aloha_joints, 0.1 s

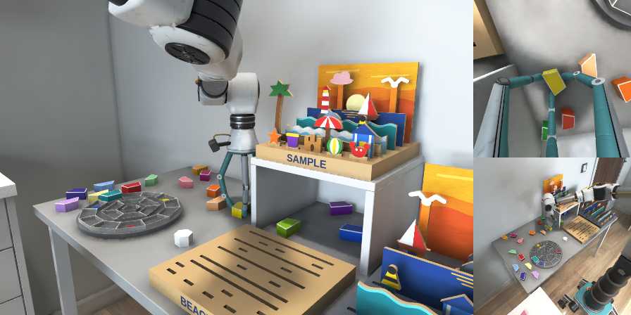R joints 68 6 -93 57 73 -74 2, 660 5 19, 0 0 -100, 61 79 0, 42, tips 0 -26 200, 24 14 200, -24 13 200. Torso joints 496. Base. Camera 110 -581 346, 65 72 -24, 74 -67 -2
[1.185, 0.102, -1.619, 0.991, 1.283, -1.293, 0.029, 0.24, 0.000, -0.026, 0.200, 0.024, 0.014, 0.200, -0.024, 0.013, 0.200, 0.496, 0.000, 0.000, 0.000]

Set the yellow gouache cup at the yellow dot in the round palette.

[1.185, 0.102, -1.620, 0.991, 1.282, -1.293, 0.029, 0.15, 0.000, -0.023, 0.198, 0.016, 0.009, 0.197, -0.018, 0.011, 0.198, 0.496, 0.000, 0.000, 0.000]
